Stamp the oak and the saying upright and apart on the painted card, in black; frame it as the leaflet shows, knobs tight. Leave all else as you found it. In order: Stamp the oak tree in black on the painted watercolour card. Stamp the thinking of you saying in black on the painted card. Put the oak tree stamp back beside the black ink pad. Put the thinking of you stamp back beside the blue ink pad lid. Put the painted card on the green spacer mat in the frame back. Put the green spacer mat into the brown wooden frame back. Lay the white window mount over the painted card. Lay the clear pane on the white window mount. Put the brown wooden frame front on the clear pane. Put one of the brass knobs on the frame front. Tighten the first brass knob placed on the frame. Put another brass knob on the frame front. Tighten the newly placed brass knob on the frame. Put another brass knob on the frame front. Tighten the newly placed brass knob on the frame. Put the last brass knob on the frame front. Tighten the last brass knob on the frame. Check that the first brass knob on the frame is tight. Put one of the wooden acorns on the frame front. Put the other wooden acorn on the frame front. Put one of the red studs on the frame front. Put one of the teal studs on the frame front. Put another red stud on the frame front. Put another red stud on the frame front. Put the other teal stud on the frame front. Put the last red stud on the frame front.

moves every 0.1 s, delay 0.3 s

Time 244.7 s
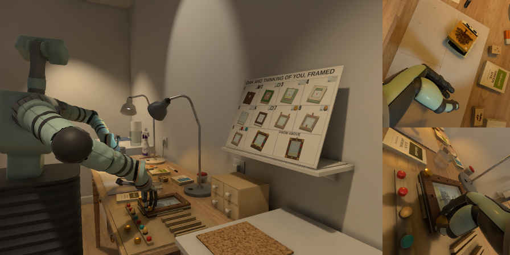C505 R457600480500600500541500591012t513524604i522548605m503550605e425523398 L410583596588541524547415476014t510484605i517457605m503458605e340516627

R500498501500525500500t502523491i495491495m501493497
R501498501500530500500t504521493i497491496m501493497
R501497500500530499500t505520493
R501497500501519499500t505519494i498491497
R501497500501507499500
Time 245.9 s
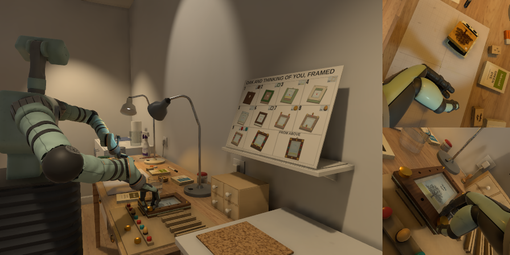C505 R457600481500600501579500562014t509524604i519549605m503552605e419535397 L410583596588541524547415476014t510484605i517457605m503458605e340516627

R499490500500491500500t501499500i500502500m500503500
R499487500500480500500t501496500i500506500m500506500
R498490499499470500500t502495500i499508500m500506500
R499494499500465500500t503498500
R500496499501477500500
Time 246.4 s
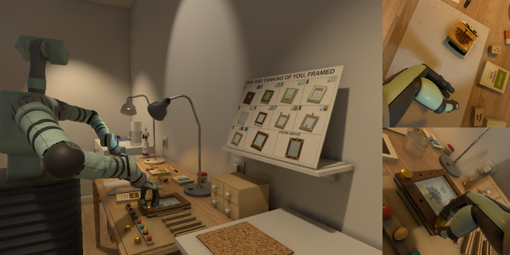C505 R458596481500600501569500573021t509520604i519553605m503556605e421530396 L410583596588541524547415476014t510484605i517457605m503458605e340516627

hold
R499498500
hold
R499500500t501504500i500499500m501497500
R499506500t501509500i500493500m501491500
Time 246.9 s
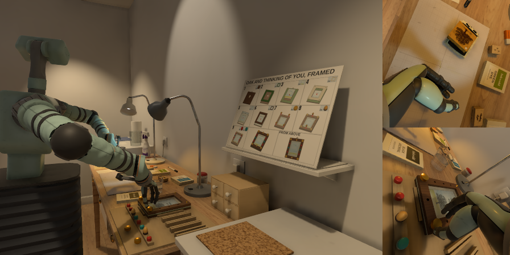C505 R458595481500600501541499591029t512518604i518560605m503560605e425521396 L410583596588541524547415476014t510484605i517457605m503458605e340516627

R500511499499500500500t501505500i500496501m500496500
R500509499t501509498i500495499m500497499
R499505500t501512496i499494498m500497498
Rt500512497i499495498m500497499
R500500501t501512497
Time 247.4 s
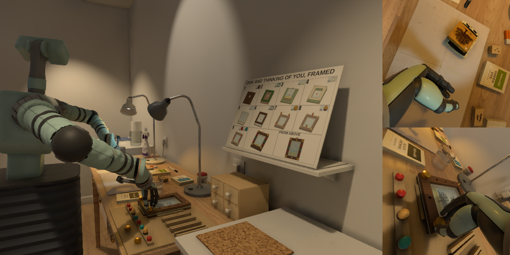C505 R458599480500600500541500591020t513522605i518555605m503555605e425523397 L410583596588541524547415476014t510484605i517457605m503458605e340516627

Rt501512497i500495499
Rt501514496m500498499
Rt501515496i500494498
Rt501516496i500493498m500497499
Rt501517495
R500500501500502500500t501518495i500492498
R500500501500513500500t502519494m500497499
R500500501500525500500t502520493i499491497m500496498
R500500501500531500500t503521493
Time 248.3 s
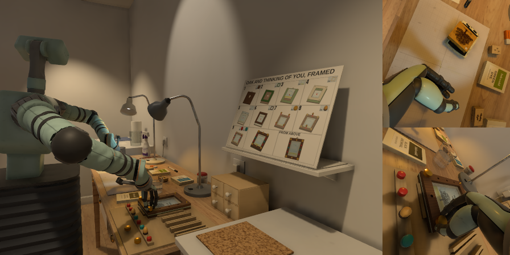C505 R458599480500600499541501591016t513524604i518553604m503553604e425524397 L410583596588541524547415476014t510484605i517457605m503458605e340516627

R501500501501530499500t505521492i499490496m501495498
R501499501501519498500t506522492i499490496m501494498
Rt508523491i499490496
Rt509524491m500493497
Rt509525490i498489496m500492497
